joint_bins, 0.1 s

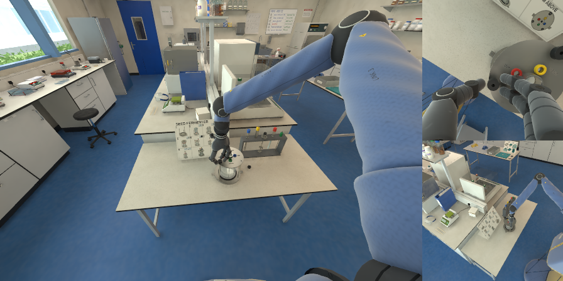R joints 114 26 -132 111 -53 9 -130, 706 -133 1006, 0 0 -100, 51 -86 0, 29, tips 0 -26 177, 15 25 178, -15 25 178. Torso joints 820. Base. Camera 142 -15 1645, 76 -9 -65, -12 -99 0

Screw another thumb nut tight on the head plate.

131 126 124 129 132 129 91 48 128 128 128 128 128 128 128 128 128 128 128 128 128
